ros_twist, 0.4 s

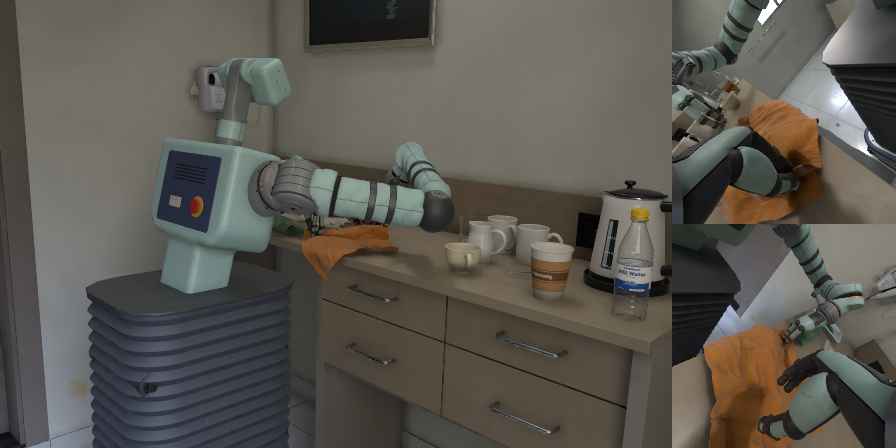R 480 -129 922, 0 0 -100, -12 99 0, 40, tips 12 13 105, 17 65 105, 4 65 105. L 429 75 860, 0 0 -100, 10 100 0, 0, tips 12 -31 106, 17 -41 105, 3 -41 106. Base. Camera -781 -1291 1259, 68 71 -20, 73 -69 2

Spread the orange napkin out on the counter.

right_twist: {linear: {x: 0.022, y: -0.017, z: -0.033}, angular: {x: 0.00, y: 0.01, z: -0.60}}
right_gripper: {position: 0.040}
right_thumb: {thumb_x: 0.000, thumb_y: 0.000, thumb_z: 0.000}
right_index: {index_x: 0.000, index_y: 0.000, index_z: 0.000}
right_middle: {middle_x: 0.000, middle_y: 0.000, middle_z: 0.000}
left_twist: {linear: {x: 0.000, y: 0.000, z: 0.000}, angular: {x: 0.00, y: 0.00, z: 0.00}}
left_gripper: {position: 0.000}
left_thumb: {thumb_x: 0.000, thumb_y: 0.000, thumb_z: 0.000}
left_index: {index_x: 0.000, index_y: 0.000, index_z: 0.000}
left_middle: {middle_x: 0.000, middle_y: 0.000, middle_z: 0.000}
cmd_vel: {linear: {x: 0.000, y: 0.000}, angular: {z: 0.000}}
